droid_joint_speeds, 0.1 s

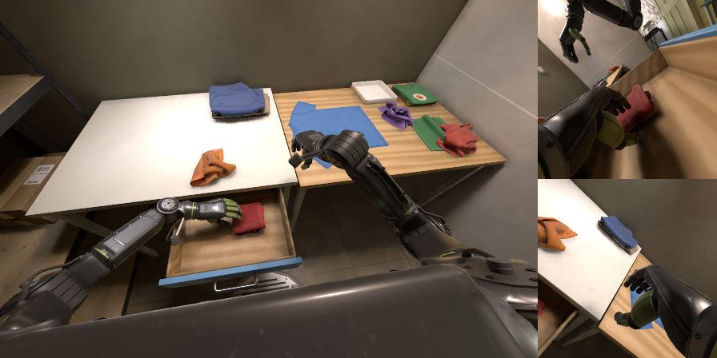R joints 26 35 -27 130 23 -87 34, 467 -165 936, 21 4 -98, 96 17 21, 53, tips 15 13 125, 21 81 125, 4 81 125, -12 82 122, -27 84 110. L joints 25 41 -55 81 124 -53 -99, 376 93 718, 0 -50 -86, 0 86 -50, 48, tips 15 -15 124, 21 -78 125, 4 -79 125, -13 -79 122, -28 -81 110. Torso joints 416. Base. Head -8 55. Camera 93 -10 1374, 57 -8 -82, -14 -99 0

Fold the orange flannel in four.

[0.00, 0.00, 0.00, 0.00, 0.00, 0.00, 0.00, 0.44, 0.000, 0.000, 0.000, 0.000, 0.000, 0.000, 0.000, 0.000, 0.000, 0.000, 0.000, 0.000, 0.000, 0.000, 0.000, 0.00, 0.09, 0.03, 0.10, 0.02, -0.02, 0.06, 0.50, 0.000, 0.000, 0.000, 0.000, 0.000, 0.000, 0.000, 0.000, 0.000, 0.000, 0.000, 0.000, 0.000, 0.000, 0.000, 0.000, 0.000, 0.000, 0.00, 0.00, 0.00]
